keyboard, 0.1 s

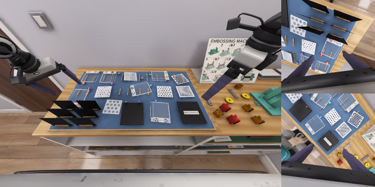R 295 271 257, -5 100 7, 76 0 65, 128. L -396 361 346, 4 96 28, -89 16 -43, 125. Base. Head 0 50. Camera 1354, 0 77 64, 100 0 0

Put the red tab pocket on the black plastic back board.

L> a2 f6 w4 e4 j1
